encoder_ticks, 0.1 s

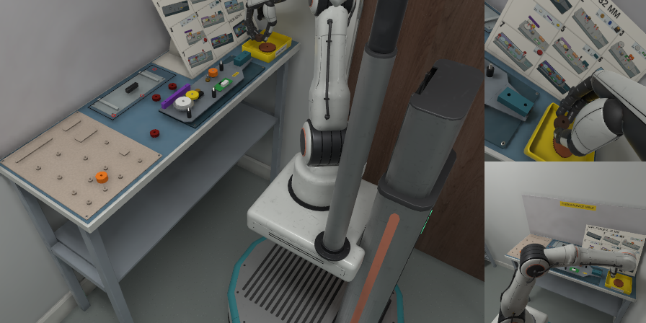R joints 53 20 90 21 61 -87, 529 -425 74, 0 1 -100, 100 -1 0, 18, tips 21 48 175, 34 88 178, 8 87 177, -14 60 80, -31 59 72. Torso joints 384. Base. Camera -232 810 872, 40 -59 -70, -83 -56 0
2651,2277,3068,2284,2744,1053,18,21,48,175,34,88,178,8,87,177,-14,60,80,-31,59,72,384,0,0,2048

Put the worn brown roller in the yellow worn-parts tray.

2651,2282,3080,2298,2722,1045,3,24,75,166,32,74,173,8,74,172,-14,60,79,-30,59,73,384,0,0,2048
